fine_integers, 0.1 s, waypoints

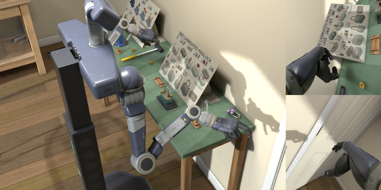R 495 -433 176, 43 -37 -82, 57 -59 57, 80, tips 15 -1 124, 24 94 125, 6 95 125, -10 41 66, -22 39 60. L 496 425 183, 49 13 -86, -64 73 -25, 14, tips 17 -26 106, 17 -68 108, 7 -43 74, -10 -40 66, -22 -39 59. Base. Camera -299 -1254 1346, 30 71 -64, 90 -42 -5
49489,-43282,17573,23783,9882,3582,8031,1535,-99,12418,2399,9406,12531,644,9458,12519,-975,4069,6578,-2153,3948,5962,49554,42524,18328,-9987,24195,-973,1434,1711,-2624,10642,1710,-6800,10769,656,-4316,7373,-970,-4042,6560,-2154,-3926,5917,0,0,0

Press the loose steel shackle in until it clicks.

done
